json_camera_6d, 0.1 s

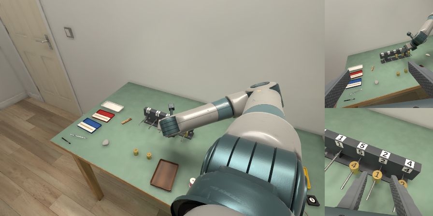R 67 102 896, 14 12 98, 98 13 -16, 50. L -480 87 385, 54 -25 80, 82 39 -43, 128. Camera 744, 0 -79 -62
{"right": {"position": [0.067, 0.102, 0.896], "rotation": [0.144, -0.984, 0.100, 0.979, 0.127, -0.160], "gripper": 0.050}, "left": {"position": [-0.480, 0.087, 0.385], "rotation": [0.206, -0.886, -0.416, 0.815, 0.391, -0.428], "gripper": 0.128}}

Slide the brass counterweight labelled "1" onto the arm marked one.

{"right": {"position": [0.069, 0.114, 0.932], "rotation": [0.144, -0.985, 0.096, 0.979, 0.127, -0.158], "gripper": 0.050}, "left": {"position": [-0.480, 0.087, 0.385], "rotation": [0.206, -0.885, -0.417, 0.815, 0.391, -0.428], "gripper": 0.128}}
